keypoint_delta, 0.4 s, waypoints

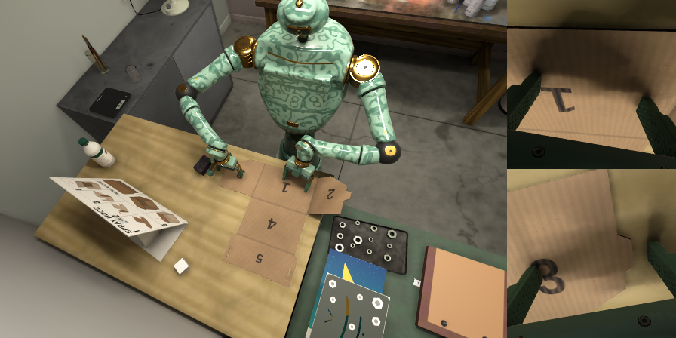R -250 1099 568, 5 100 -1, -93 5 36, 110. L 50 1096 488, -24 91 -34, 82 0 -58, 100. Base. Camera 1114, -11 88 46, 99 12 0

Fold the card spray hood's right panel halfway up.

R508503493507497498499501501 L499508499501503503501502503 B500500500
